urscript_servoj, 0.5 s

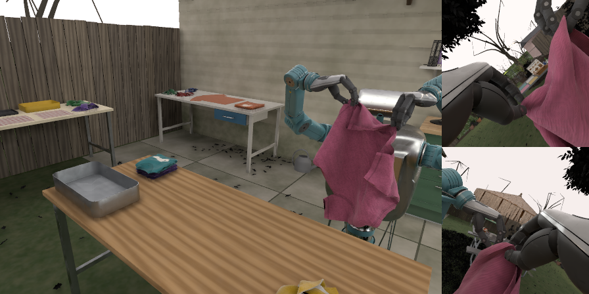R joints 118 8 -30 44 103 -77 -16, 560 -2 1403, -1 72 -70, 34 66 67, 0, tips 16 41 123, 21 56 124, 4 57 124. L joints 117 29 -45 94 54 -91 38, 571 139 1361, 56 -14 -82, -79 20 -58, 6, tips 15 -37 123, 21 -58 125, 4 -59 125. Torso joints 245. Base. Camera 1528 270 1576, -72 -61 -34, -65 76 2
servoj([2.0532, 0.1390, -0.5233, 0.7648, 1.7996, -1.3502, -0.2707]) # right
rq_move(255) # right
set_thumb([0.016, 0.041, 0.123]) # right
set_index([0.021, 0.056, 0.124]) # right
set_middle([0.004, 0.057, 0.124]) # right
servoj([2.0435, 0.5071, -0.7813, 1.6418, 0.9480, -1.5939, 0.6572]) # left
rq_move(240) # left
set_thumb([0.015, -0.037, 0.123]) # left
set_index([0.021, -0.058, 0.125]) # left
set_middle([0.004, -0.059, 0.125]) # left
set_torso([0.245])
set_base([0.000, 0.000, 0.0000])

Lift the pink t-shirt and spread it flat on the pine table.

servoj([2.0538, 0.1383, -0.5235, 0.7639, 1.7995, -1.3499, -0.2710]) # right
rq_move(254) # right
set_thumb([0.016, 0.047, 0.120]) # right
set_index([0.021, 0.050, 0.122]) # right
set_middle([0.004, 0.056, 0.124]) # right
servoj([2.0365, 0.5293, -0.7519, 1.6597, 0.9816, -1.6018, 0.6583]) # left
rq_move(199) # left
set_thumb([0.015, -0.028, 0.124]) # left
set_index([0.021, -0.066, 0.125]) # left
set_middle([0.004, -0.066, 0.125]) # left
